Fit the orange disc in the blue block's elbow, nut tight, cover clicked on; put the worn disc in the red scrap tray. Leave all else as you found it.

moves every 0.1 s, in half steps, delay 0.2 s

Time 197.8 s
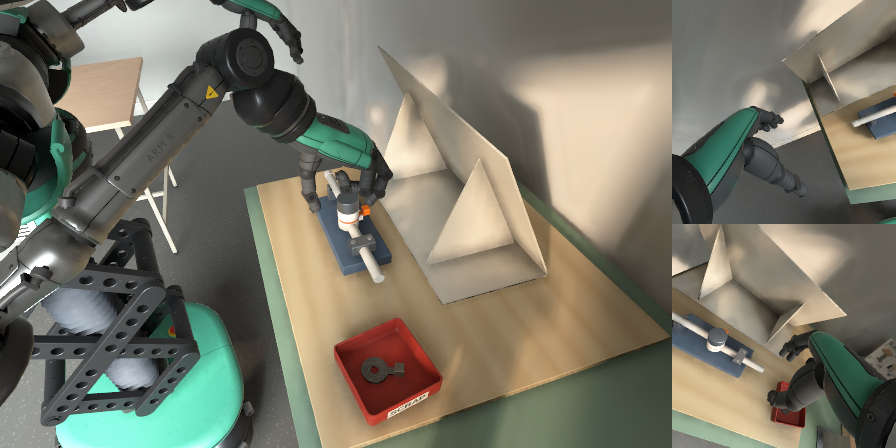C542 R497581353499600500596501527058t515510624i524583626m506583626r490540566l479539559e422562286 L464567442500600500411500454096t515512623i521394624m504394625r487393622l472396602e389540494

hold
hold
hold
hold
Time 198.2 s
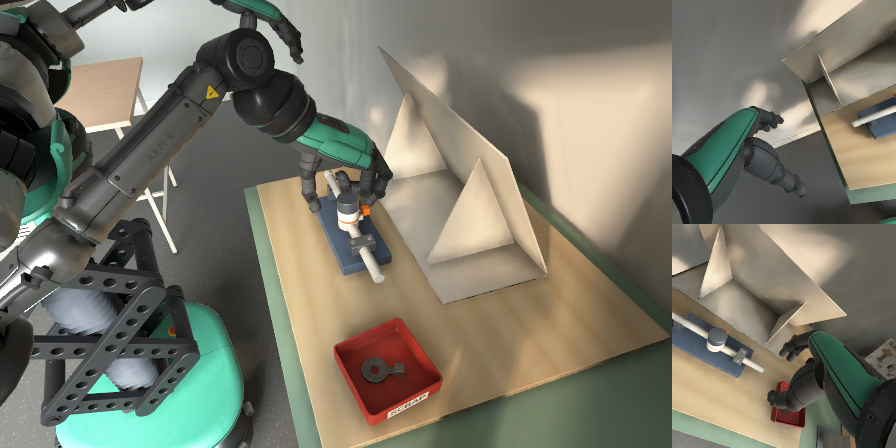C542 R497581353499600500596501527058t515510624i524583626m506583626r490540566l479539559e422562286 L464567442500600500411500454096t515512623i521394624m504394625r487393622l472396602e389540494

hold
hold
hold
hold
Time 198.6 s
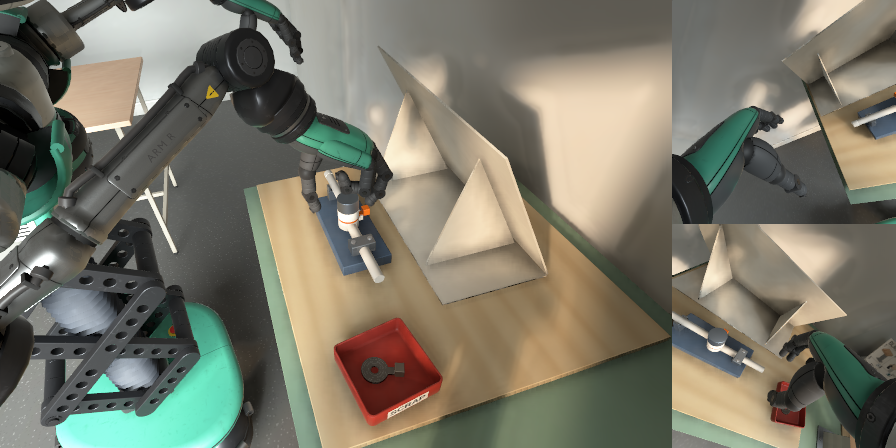C542 R497581353499600500596501527058t515510624i524583626m506583626r490540566l479539559e422562286 L464567442500600500411500454096t515512623i521394624m504394625r487393622l472396602e389540494

done
